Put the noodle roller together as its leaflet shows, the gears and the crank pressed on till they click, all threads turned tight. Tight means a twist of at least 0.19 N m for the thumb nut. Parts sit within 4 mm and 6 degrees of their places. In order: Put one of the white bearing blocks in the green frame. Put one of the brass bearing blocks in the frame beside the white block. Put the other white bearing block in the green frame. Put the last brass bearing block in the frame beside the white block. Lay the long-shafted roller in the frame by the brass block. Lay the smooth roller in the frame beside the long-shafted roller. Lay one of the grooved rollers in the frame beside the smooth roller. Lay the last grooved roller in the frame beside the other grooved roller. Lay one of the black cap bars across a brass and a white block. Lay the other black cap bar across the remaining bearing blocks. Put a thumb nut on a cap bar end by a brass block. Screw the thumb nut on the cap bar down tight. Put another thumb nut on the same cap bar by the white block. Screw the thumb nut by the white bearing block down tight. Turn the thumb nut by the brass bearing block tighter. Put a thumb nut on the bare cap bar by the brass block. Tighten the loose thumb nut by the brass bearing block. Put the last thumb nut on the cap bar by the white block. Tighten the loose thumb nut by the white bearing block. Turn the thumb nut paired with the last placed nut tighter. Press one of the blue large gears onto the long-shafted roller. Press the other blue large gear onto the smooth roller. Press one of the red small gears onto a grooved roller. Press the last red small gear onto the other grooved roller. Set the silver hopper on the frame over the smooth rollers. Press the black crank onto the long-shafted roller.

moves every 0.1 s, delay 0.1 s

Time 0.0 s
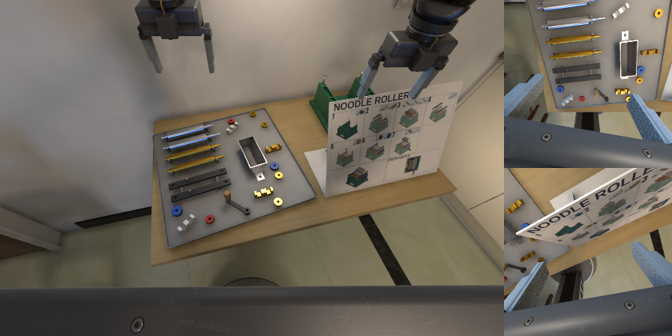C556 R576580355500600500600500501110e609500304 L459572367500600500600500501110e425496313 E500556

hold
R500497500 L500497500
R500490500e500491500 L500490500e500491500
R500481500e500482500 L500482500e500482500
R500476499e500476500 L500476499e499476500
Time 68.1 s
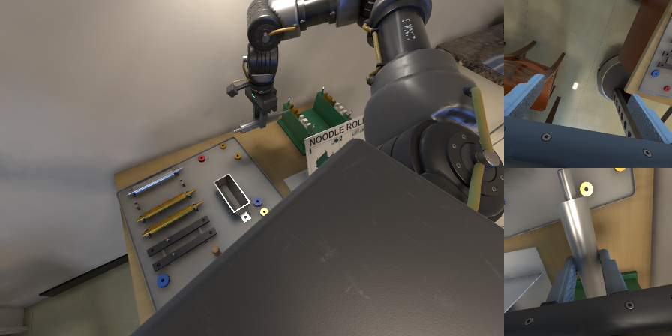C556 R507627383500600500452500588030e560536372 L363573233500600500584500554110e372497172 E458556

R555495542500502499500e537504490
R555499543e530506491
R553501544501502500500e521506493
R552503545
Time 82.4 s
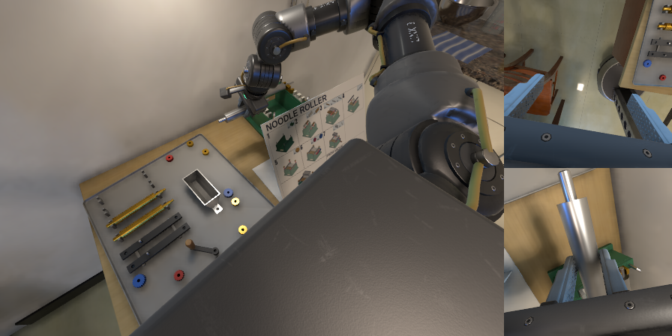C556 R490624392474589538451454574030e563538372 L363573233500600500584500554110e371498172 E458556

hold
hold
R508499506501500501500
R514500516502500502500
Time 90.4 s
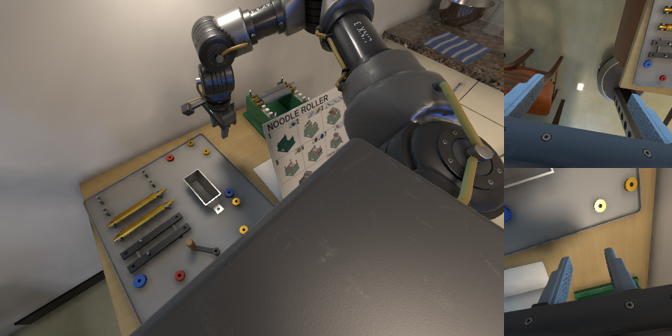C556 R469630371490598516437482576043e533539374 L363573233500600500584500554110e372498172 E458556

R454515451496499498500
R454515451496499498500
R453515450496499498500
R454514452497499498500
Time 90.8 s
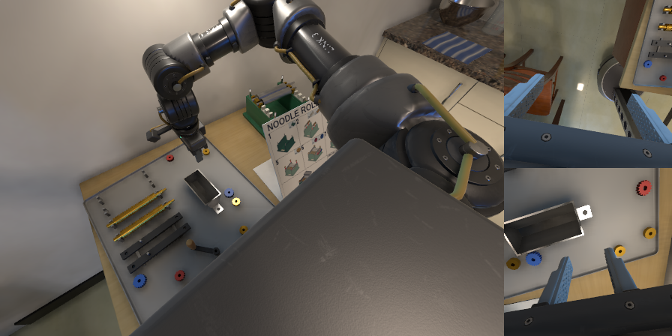C556 R451636351494599510436488576043e508542368 L363573233500600500584500554110e372498172 E458556

R455514452497499498500e445512469
R455515451497499498500e447512466
R455515451497499498500e449514461
R456515452496499498500e453516459
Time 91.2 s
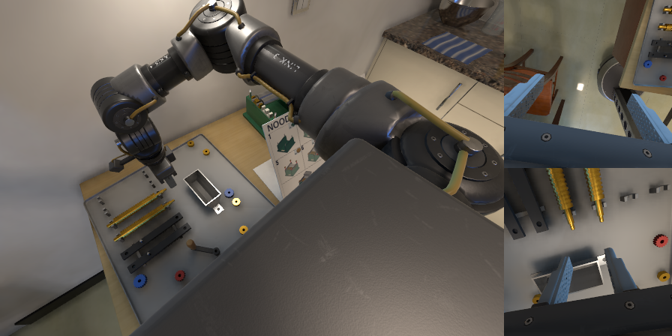C556 R432642331497600506435494576043e485548355 L363573233500600500584500554110e372498172 E458556

R456514454496499498500e456515455
R463515461e465515459
R472517470498500500500e473515466
R484520482499500500500
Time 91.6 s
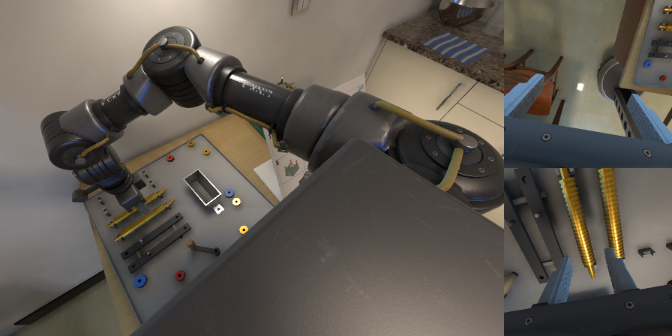C556 R416648314500600501434499575043e468554338 L363573233500600500584500554110e372497173 E458556

R492518493
R499513499
R500505501
hold
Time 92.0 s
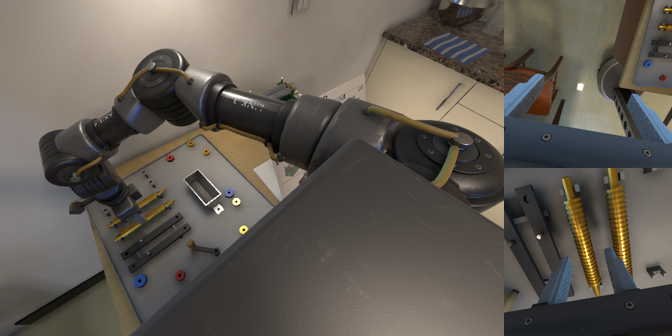C556 R413655310500600501434500575043e464560331 L363573233500600500584500554110e372498172 E458556

hold
hold
R502504500
R504510500
R505516500499499500500
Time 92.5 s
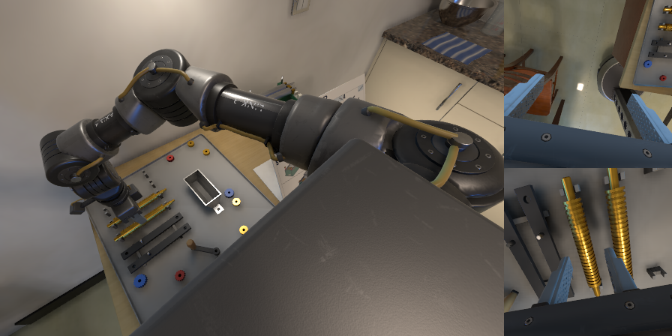C556 R413655310500600501434499575043e464560331 L363573233500600500584500554110e372498172 E458556

R503518500
R502517500
R501513499
hold
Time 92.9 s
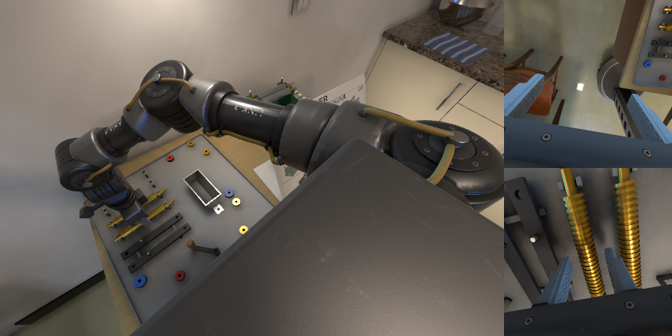C556 R414662310500600500433500574043e464565331 L363573233500600500584500554110e372498172 E458556

R500502500
hold
R500500500500500500460
R500500500500500500460
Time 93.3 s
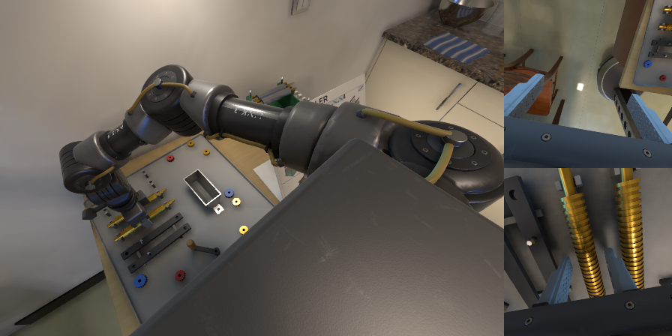C556 R414664310500600500433500575043e464566330 L363573233500600500584500554110e372498172 E458556

R500500500500500500460
R501500500500500500471
hold
hold
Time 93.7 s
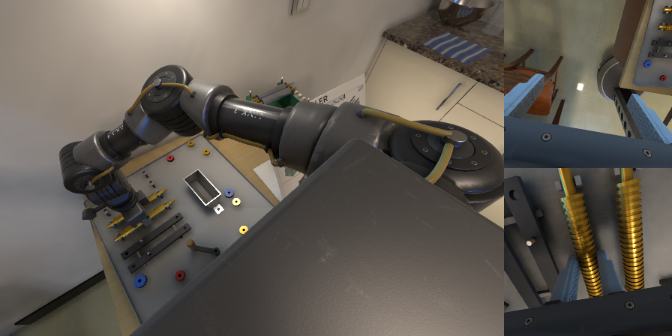C556 R415664310500600500433500575024e465566330 L363574233500600500584500554110e372498172 E458556

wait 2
R501490500
R502480501
R508471507501501501500
R518468516502501502500
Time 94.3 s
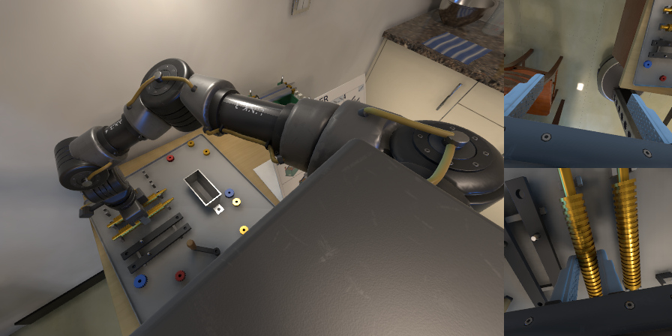C556 R415660310500600500433500575024e465564331 L363574233500600500584500554110e372498172 E458556

R530469528503501502500e528474538
R540473538503501503500e536476544 Le501500500
R547476544504501503500e544477546 Le501500501
R548476544504501503500e548479543 Le501500499
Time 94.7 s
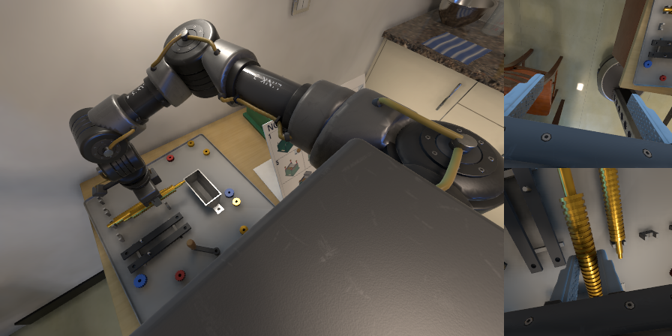C556 R428648322496600504435494575024e475555345 L363573233500600500584500554110e372498172 E458556

R548475544505502503500e550477538
R548474544505502503500e553478534
R548475544505502503500e557479531
R548477544505501503500e560481527
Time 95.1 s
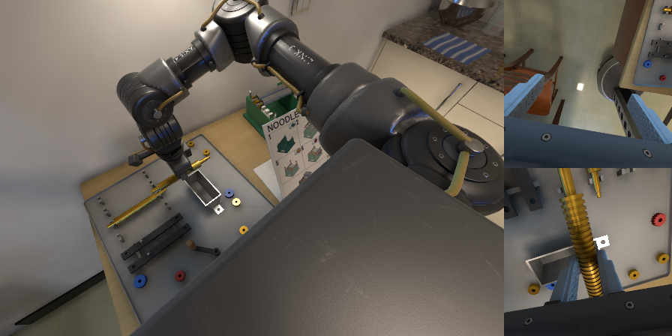C556 R447639340492599511437486576024e495546361 L363574233500600500584500554110e372497172 E458556

R548478545505501503500e563482523
R549479546505502503500e566485519
R549482547505502503500e568492515
R548486546505502504500e570494510
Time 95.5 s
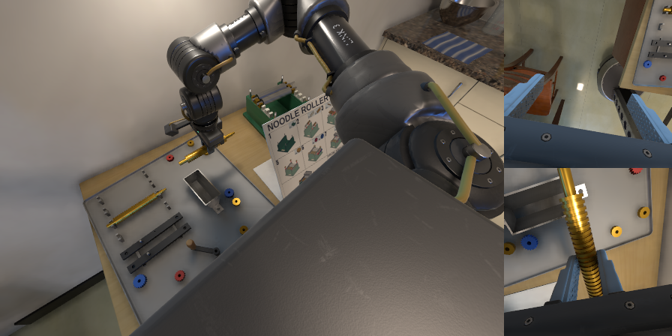C556 R466630359487598518439478576024e520539371 L363573233500600500584500554110e372497172 E458556

R548488548505502504500
R548490548505502504500
R548493549505501503500
R547496549505501504500
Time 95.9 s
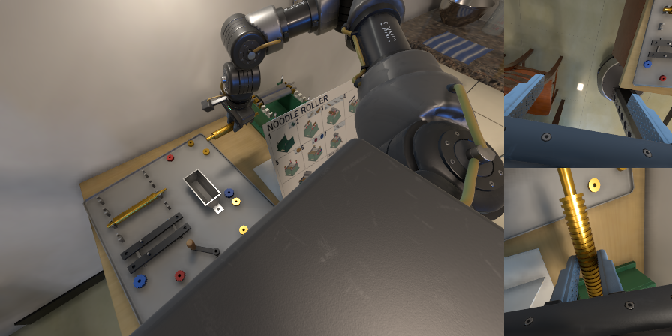C556 R485626378482595525442470576024e549539374 L363573233500600500584500554110e372497172 E458556

R546498549505502504500e559510488
R547500550505502504500e555509485
R547501550505502504500e550509483
R546502549505502504500
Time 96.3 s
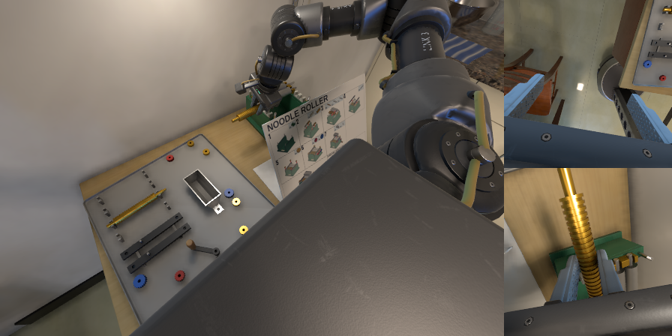C556 R503627399478593531445462575024e573543370 L363573233500600500584500554110e372497172 E458556

R546502550506502504500
R543502548505501504500
R536504539504501504500
R527508529504501503500
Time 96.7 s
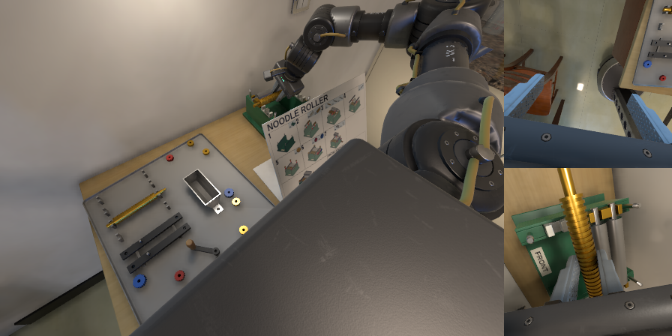C556 R521628419474589537449455573024e589547363 L363573233500600500584500554110e372497172 E458556

R515513517
R505515507
R499510501
hold
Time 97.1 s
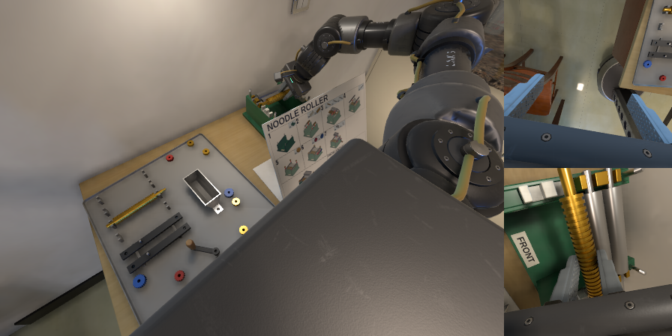C556 R527634425473588539450452572024e592550362 L363573233500600500584500554110e372497172 E458556

hold
hold
hold
hold
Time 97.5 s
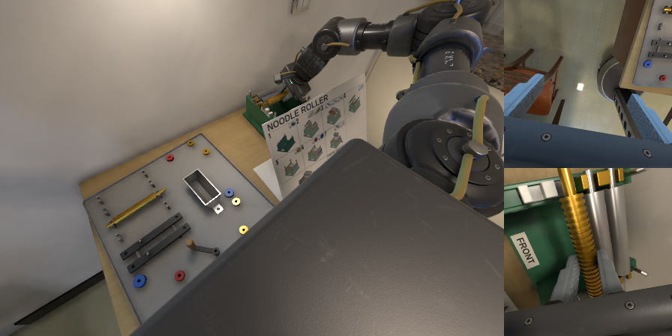C556 R527635425472588540450452572024e591551362 L363573233500600500584500554110e372497172 E458556

R499498499
R499497498
hold
hold
hold
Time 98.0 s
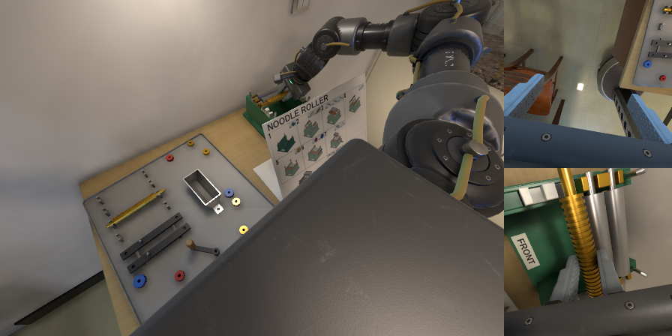C556 R527634425472588539450452572024e591551362 L363573233500600500584500554110e372497172 E458556

hold
R500499499
R501500498501501501500
R502502498
R502502498
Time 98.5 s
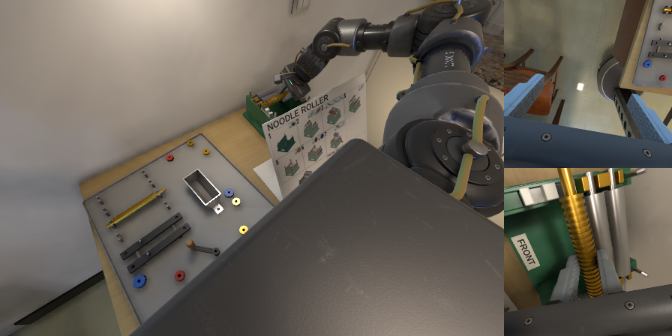C556 R527635425472587540451451572024e592551362 L363573233500600500584500554110e372497172 E458556

R500501499
R499500500
R499500500
R500500499
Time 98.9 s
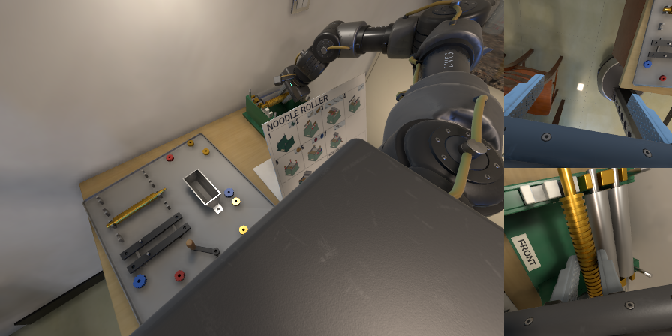C556 R527636425472587540451451572024e592551362 L363573233500600500584500554110e372497172 E458556

R500501499
R501502499
R500503499
R500503499
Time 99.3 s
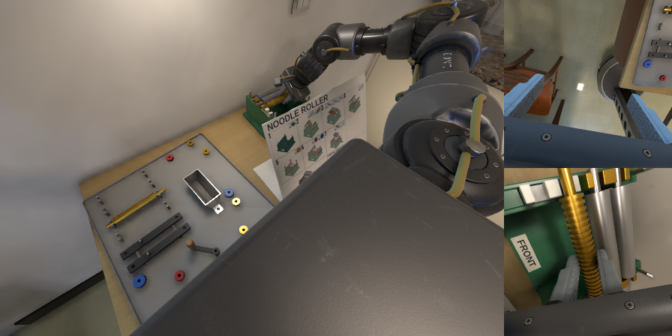C556 R527638425472587540451451572024e591552362 L363573233500600500584500554110e372497172 E458556

R500502499e497498502
R500502499
R500502499
R500503499
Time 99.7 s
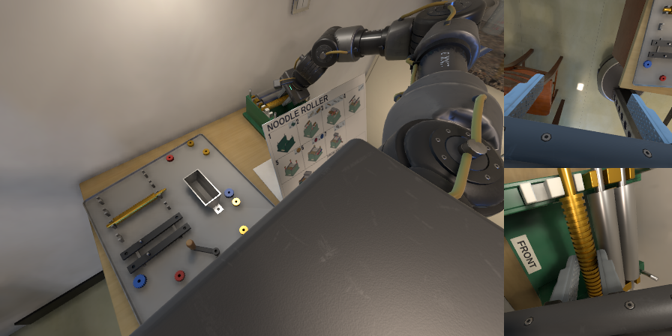C556 R527640425472587540451451572024e591551362 L363573233500600500584500554110e372497172 E458556

R501503499
hold
hold
hold
R501500499
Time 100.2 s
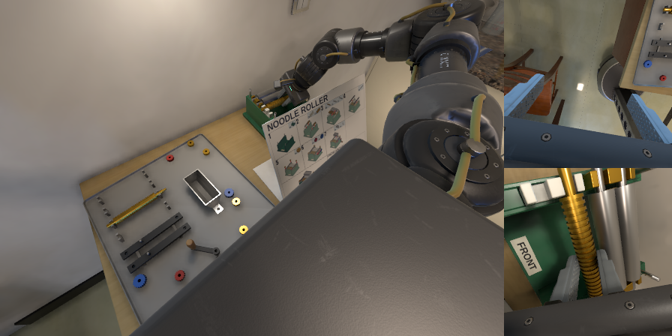C556 R527640425471587540452450572024e591552362 L363573233500600500584500554110e372497172 E458556

R502497499
R502495500
hold
hold
R499499499
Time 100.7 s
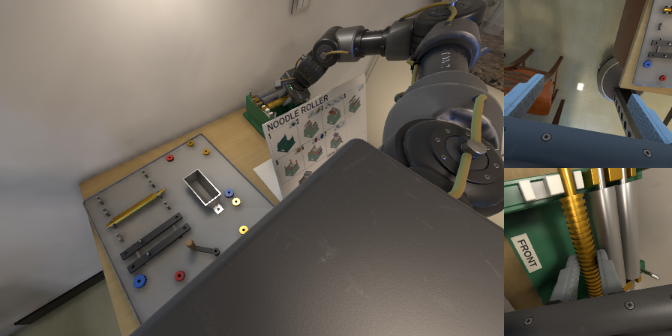C556 R528639425472587540451451572024e591551362 L363573233500600500584500554110e372497172 E458556

R499501499
R500502499
R500502499
R501502500
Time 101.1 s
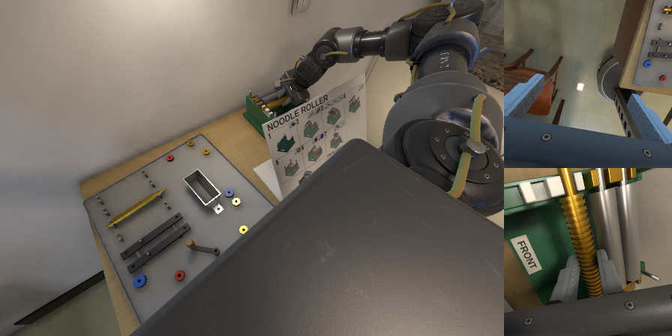C556 R527640425472587540451451572024e591552362 L363573233500600500584500554110e372497172 E458556

hold
hold
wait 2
R501499500
R502497500
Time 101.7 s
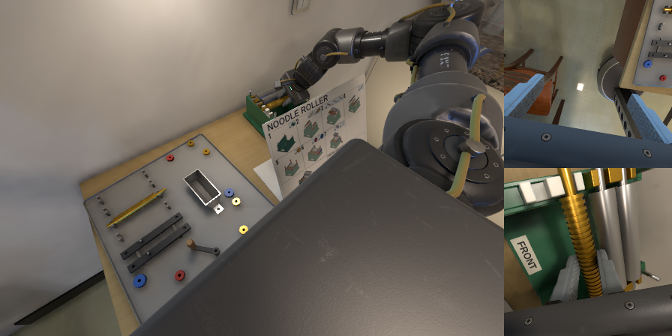C556 R527640425471587540452450572024e591552362 L363573233500600500584500554110e372497172 E458556

R502495500
hold
R499496500
R499499500
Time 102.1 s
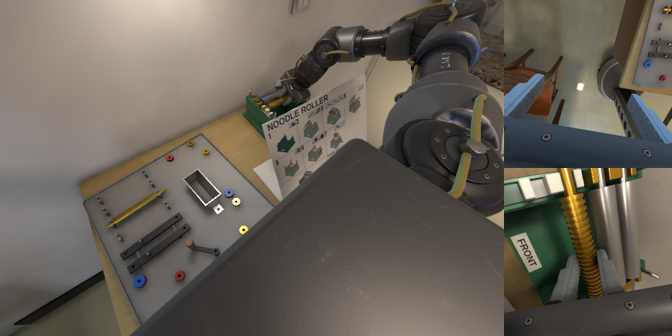C556 R528640425472587540451451572024e591552362 L363573233500600500584500554110e372497172 E458556

R499501500
R500502499
R500502499
hold
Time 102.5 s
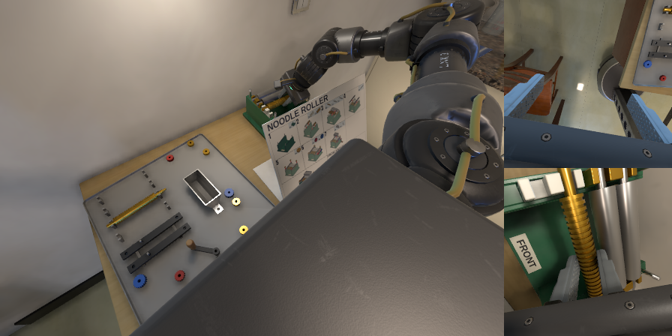C556 R528640425472587540451451572024e591552362 L363573233500600500584500554110e372497172 E458556

hold
hold
R500501499499500501513
hold
hold
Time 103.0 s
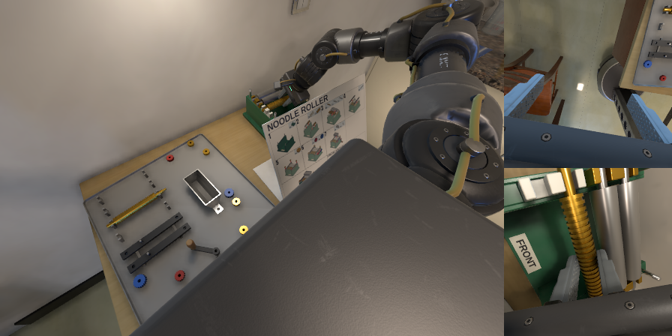C556 R528641425473587541451451572024e591552362 L363573233500600500584500554110e372497172 E458556

hold
hold
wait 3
R501500501
hold
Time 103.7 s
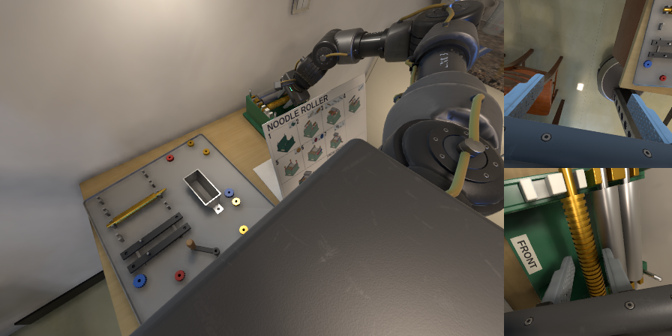C556 R528641425472587540451451572037e591552362 L363573233500600500584500554110e372497172 E458556

hold
R500500500
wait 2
R503492496
R503483491500500499500
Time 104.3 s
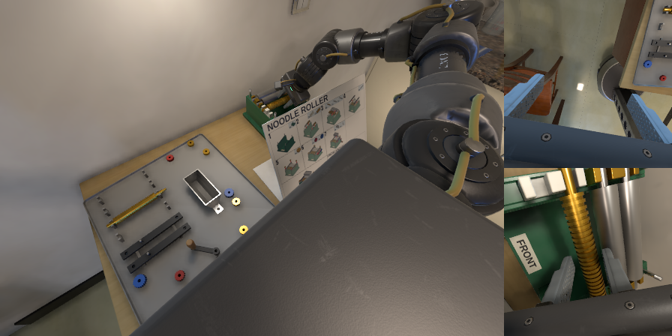C556 R528641425472587540451451572037e591552362 L363573233500600500584500554110e372497172 E458556

R496472485499500499500
R485467479498500499500
R470468471497499498500
R457475465496498496500e475485514
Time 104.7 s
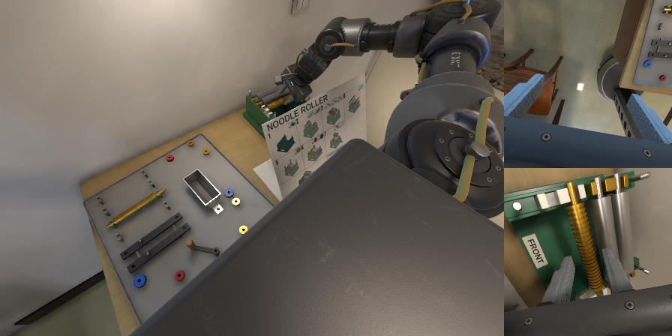C556 R526631420473588539451452573037e594550360 L363573233500600500584500554110e372497172 E458556

R448486462495498495500e460484521
R445495460495499495503e450484523
R444500459495499496500e444486522
R445501458495499496500e441486519
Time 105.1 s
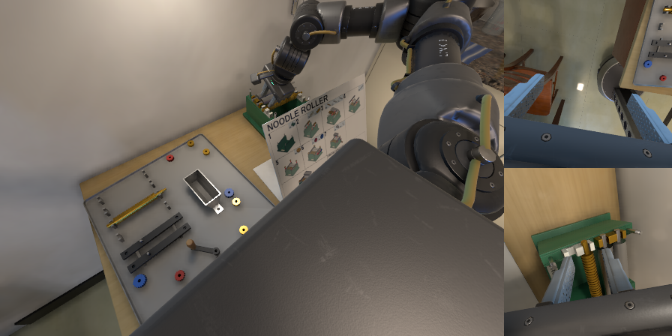C556 R508625405477591534447459574037e581544367 L363573233500600500584500554110e372497172 E458556

R445502457494498496500
R446504458495498496500
R446506458495498496500
R446509458495499496500e430497503
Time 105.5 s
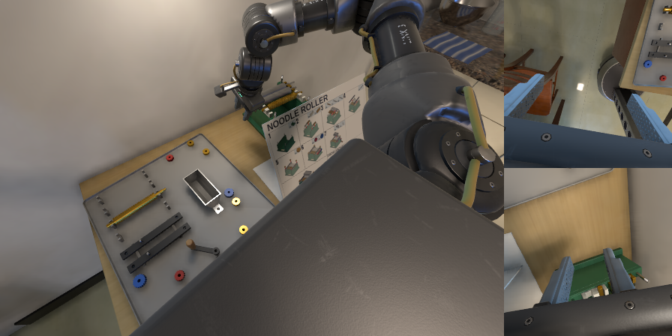C556 R486625388481594527443467576040e556540374 L363573233500600500584500554110e372497172 E458556

R448511458495499496500e431498498
R447511458495498497503e431502493
R449513458495498497500e435507489
R449514458495498497500e437509485
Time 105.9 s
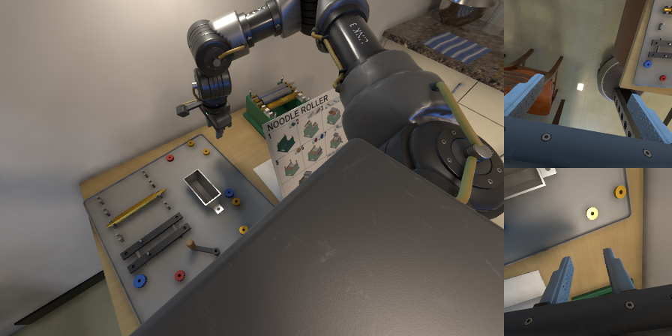C556 R465630371486597521440475576040e527540373 L363573233500600500584500554110e372497172 E458556

R449515458495499497500e437511480
R448515458495499497500e438512475
R449515458495498497500e442513472
R449515458495498497500e444513468
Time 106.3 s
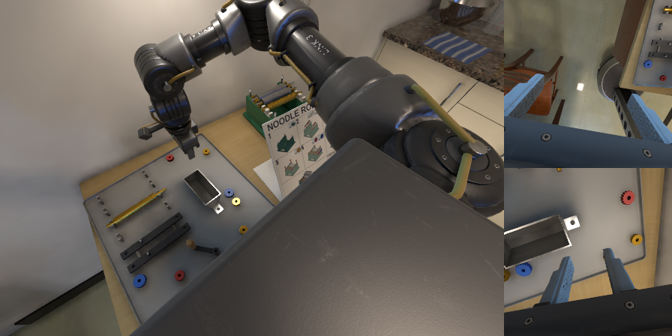C556 R444636354491599513438484577041e502544365 L363573233500600500584500554110e372497172 E458556

R449515458495498497500
R449515458495499497500
R450515458495499497500
R451515460496499497500
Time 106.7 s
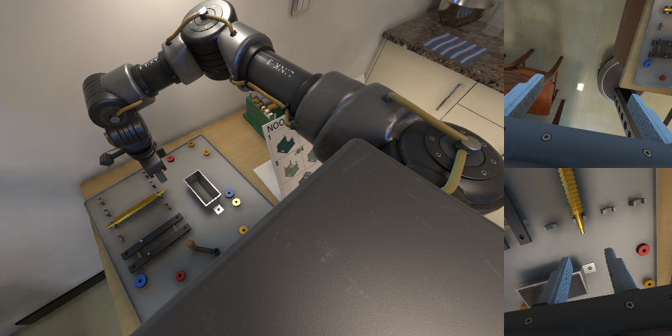C556 R423643337496600506436493576043e479551350 L363574233500600500584500554110e371498172 E458556

R458516466497498498500
R468517474497499499500
R482519486
R492519495500500500500
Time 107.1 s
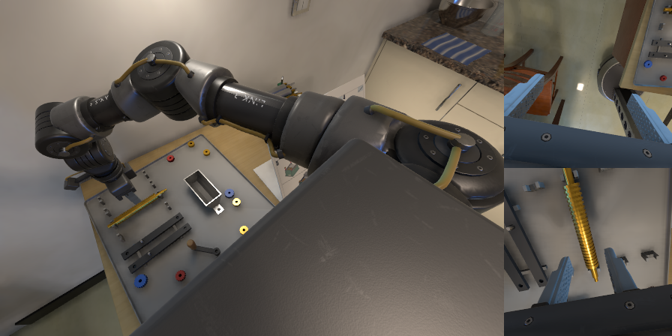C556 R407650322500600500434499575043e463558330 L363574233500600500584500554110e372498173 E458556

R499513500
hold
hold
hold
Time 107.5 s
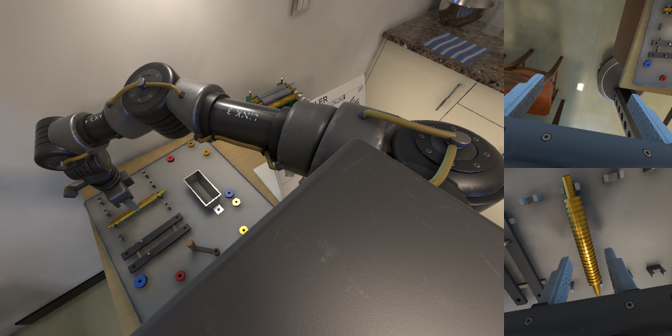C556 R404655321500600500434500575043e461562325 L363574233500600500584500554110e372498172 E458556

R500505499
R500511498499499500500
R501517497
R501519498
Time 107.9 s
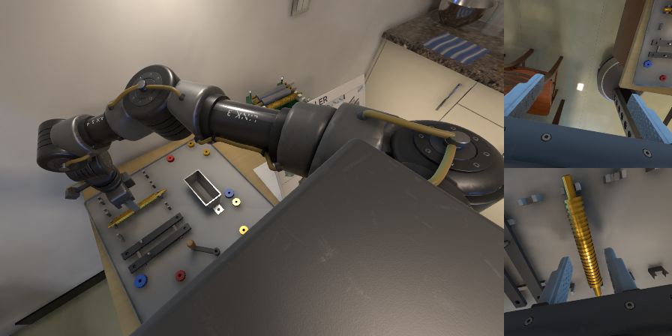C556 R404657320500600500434500575043e461564324 L363574233500600500584500554110e372498172 E458556

R501518499
R500513499
R500507500
hold
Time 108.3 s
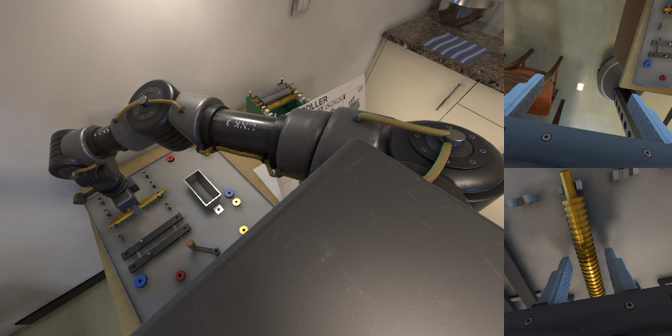C556 R405664320500600500433500575043e460568322 L363574233500600500584500554110e372498172 E458556

hold
R500500500500500500460
R500500500500500500460
R500500499500500500460
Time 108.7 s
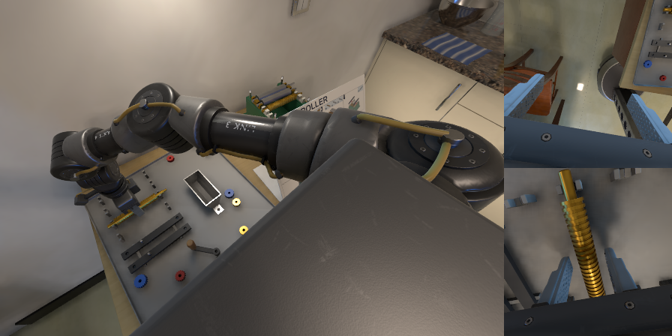C556 R405664320500600500433500575039e460569322 L363574233500600500584500554110e372498172 E458556

R500500500500500500468
hold
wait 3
R500490500
R502480501
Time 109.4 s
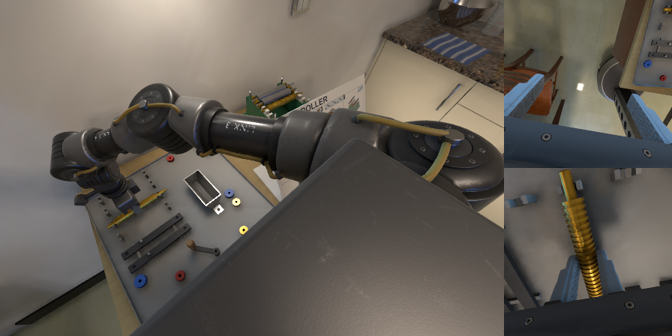C556 R405665320500600500433500575024e460569321 L363574233500600500584500554110e372498172 E458556

R509472507501500501500
R519470515502500501500e518474537
R532472527503501502500e529474549
R543476535503501502500e540476554
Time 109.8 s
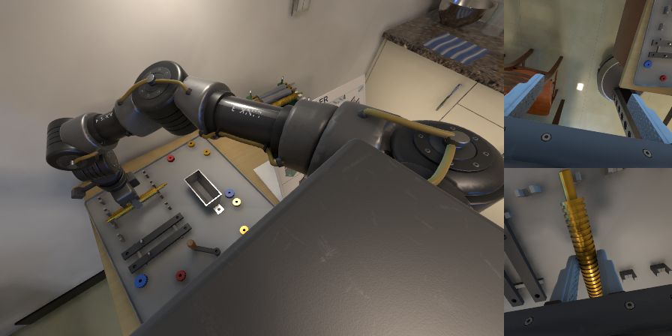C556 R408655323499600501434498575024e464562331 L363574233500600500584500554110e372498172 E458556

R549478542504502503500e547478555
R551479542504502503500e550479549
R551477542505502503500
R551477541505501503500
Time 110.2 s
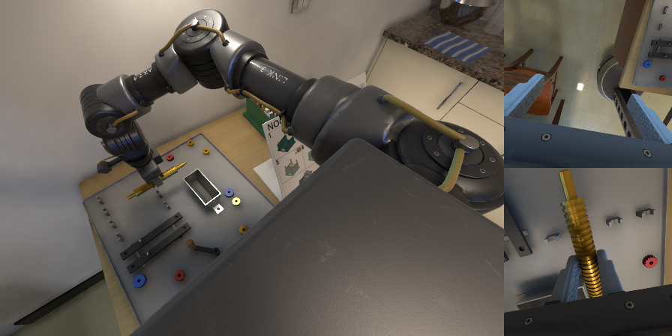C556 R426646338495600507435491576024e481552351 L363573233500600500584500554110e372497172 E458556

R551478541505501503500
R552478543505502503500
R551478542504502503500e561483525
R551478542504501504500e563482520
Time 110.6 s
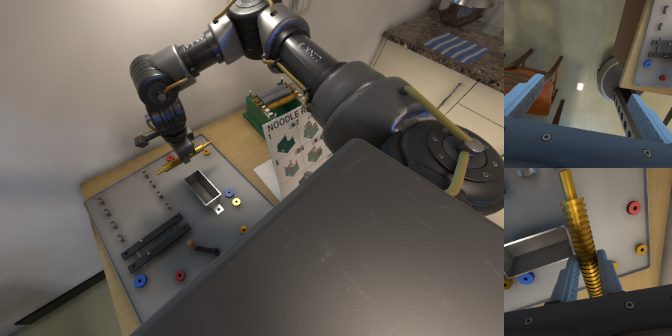C556 R446638355490599514437483576024e504546366 L363574233500600500584500554110e372498172 E458556

R550479541505501504500e565486516
R551480541505502503500e564488511
R552482540505502503500e567492507
R553484541505502503500e570497503
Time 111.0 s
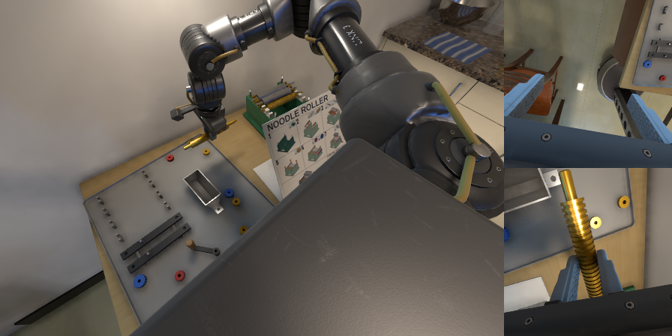C556 R466630372485597520440475576024e530540373 L363573233500600500584500554110e372497172 E458556

R554487540505501504500e569501498
R555489540505501504500e568503493
R555492538505502504500e568505488
R555495538505502504500e565509484
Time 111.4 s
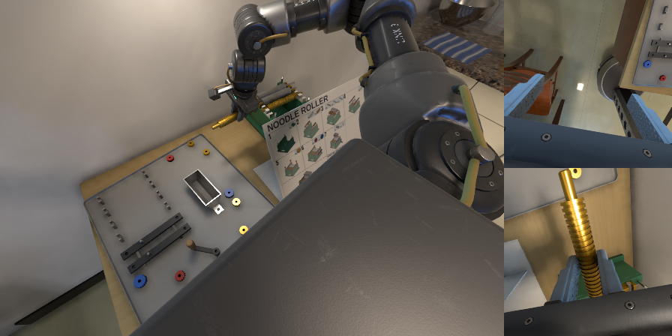C556 R488625389481594527443467575024e558540373 L363573233500600500584500554110e372498172 E458556

R557496538505502504500e561513481
R557497538505502504500e557513478
R556501538505502504500e550513477
R554505537505502504500
